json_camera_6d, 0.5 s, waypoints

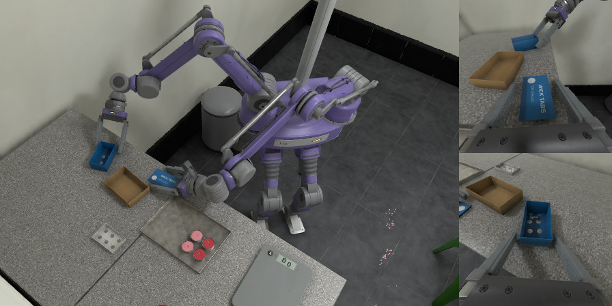R -442 -21 1458, -20 98 3, -98 -20 10, 80. L -236 86 1392, -81 -11 58, 49 -67 56, 80. Camera 1172, 4 -62 -79
{"right": {"position": [-0.442, -0.021, 1.458], "rotation": [-0.106, 0.007, -0.994, -0.975, -0.197, 0.102], "gripper": 0.080}, "left": {"position": [-0.236, 0.086, 1.392], "rotation": [-0.326, -0.733, -0.597, 0.488, -0.672, 0.557], "gripper": 0.080}}

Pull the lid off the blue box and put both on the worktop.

{"right": {"position": [-0.438, -0.045, 1.446], "rotation": [-0.106, 0.007, -0.994, -0.975, -0.196, 0.102], "gripper": 0.080}, "left": {"position": [-0.223, 0.079, 1.371], "rotation": [-0.326, -0.733, -0.597, 0.488, -0.672, 0.557], "gripper": 0.080}}
